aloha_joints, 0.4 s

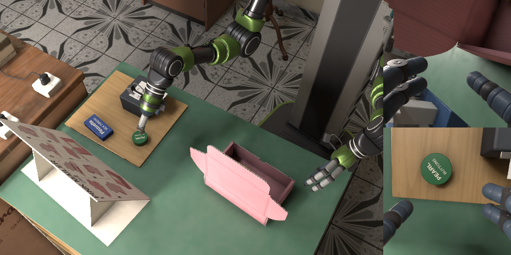R joints 4 21 96 7 -75 152, 661 -282 926, 10 -21 -97, -94 -33 -2, 70, tips 0 -44 146, 12 43 146, -12 44 146. L joints 19 -13 129 31 -97 -10, 513 233 950, 90 -25 -37, -44 -32 -84, 40, tips 0 29 145, 12 -28 147, -12 -28 147. Torso joints 610. Base. Camera 1075 354 1989, -38 -40 -83, -68 73 -4
[0.329, -0.230, 2.248, 0.533, -1.694, -0.175, 0.32, 0.000, 0.029, 0.145, 0.012, -0.028, 0.147, -0.012, -0.028, 0.147, 0.078, 0.373, 1.684, 0.113, -1.312, 2.655, 0.56, 0.000, -0.044, 0.146, 0.012, 0.043, 0.146, -0.012, 0.044, 0.146, 0.610, 0.000, 0.000, 0.000]

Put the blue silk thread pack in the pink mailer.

[0.329, -0.230, 2.249, 0.532, -1.694, -0.174, 0.32, 0.000, 0.029, 0.146, 0.012, -0.028, 0.147, -0.012, -0.027, 0.147, 0.252, 0.571, 1.372, 0.125, -1.219, 2.695, 0.55, 0.000, -0.044, 0.146, 0.012, 0.043, 0.146, -0.012, 0.044, 0.146, 0.610, 0.000, 0.000, 0.000]
